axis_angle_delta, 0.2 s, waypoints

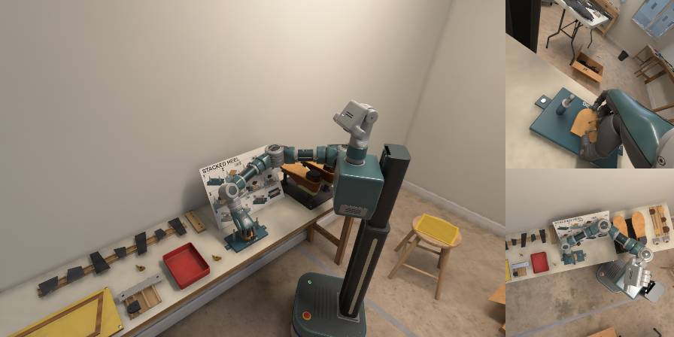R 456 162 22, -3 -6 -100, -79 61 -1, 34, tips 15 13 112, 15 80 112, 6 44 64, -10 42 57, -21 41 52. Base. Camera 225 1028 937, 20 -82 -53, -97 -24 1

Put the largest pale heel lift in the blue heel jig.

position: 0.0 0.0 0.5; gripper: 3.4; thumb: 0.0 -0.1 0.2; index: 0.0 0.1 0.2; middle: 0.0 0.0 0.1; ring: 0.0 0.0 0.0; little: 0.1 0.0 0.0
base: 0.0 0.0 0.0
